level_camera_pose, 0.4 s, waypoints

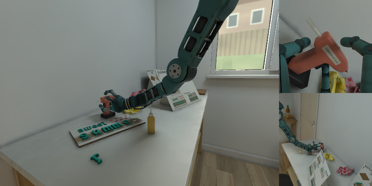R -206 189 771, -78 -2 62, 56 -45 69, 69, tips 0 -43 152, 37 21 152, -37 21 152. Base. Camera 287, -1 19 98, 100 3 0
R448547443422498562556455569069t500500500i500500500m500500500 B500500500

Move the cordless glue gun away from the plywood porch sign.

R448547443422498562556455569062t500504493i496498493m503498493
